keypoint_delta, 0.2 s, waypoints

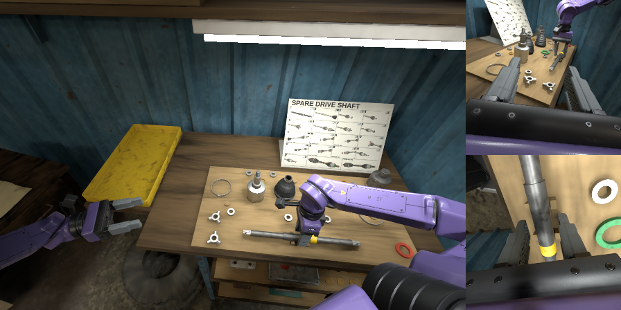R 224 667 294, -1 99 -14, 10 14 99, 41. L -269 524 297, 97 0 25, 25 0 -97, 62. Base. Head -23 45. Camera 714, 0 71 71, 100 0 0

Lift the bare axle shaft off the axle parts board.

R500512498500501500500501500 L500500500 B500500500 E500500
